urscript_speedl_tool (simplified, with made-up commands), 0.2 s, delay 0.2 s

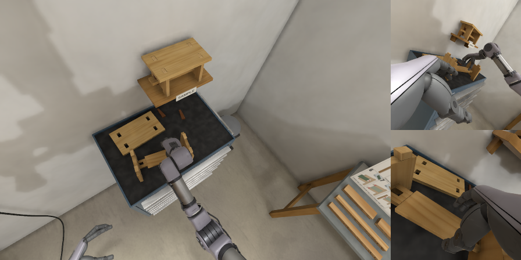R -37 907 332, -5 100 -1, -39 -1 92, 76, tips 15 3 124, 25 94 126, 5 93 125, -15 93 122, -36 86 110. L -229 851 -53, 88 41 26, 21 16 -96, 86, tips 15 2 125, 25 -99 126, 5 -98 126, -15 -99 122, -39 -97 106. Base. Camera 1001, 10 88 46, 99 -11 0

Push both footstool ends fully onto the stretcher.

right: speedl(in_tool([0.055, -0.014, -0.129, -0.17, 0.62, -0.19]), a=5)
right: rq_move(8)
right: set_thumb([0.000, 0.000, 0.000])
right: set_index([0.000, 0.000, 0.000])
right: set_middle([0.000, 0.000, 0.000])
right: set_ring([0.001, 0.005, 0.000])
right: set_little([-0.001, 0.011, -0.003])
left: speedl(in_tool([-0.050, -0.103, -0.129, 0.26, -0.16, -0.06]), a=5)
left: rq_move(21)
left: set_thumb([0.000, 0.000, 0.000])
left: set_index([0.000, 0.000, 0.000])
left: set_middle([0.000, 0.000, 0.000])
left: set_ring([0.000, 0.000, 0.000])
left: set_little([0.000, 0.000, 0.000])
set_base([0.000, 0.000, 0.00])
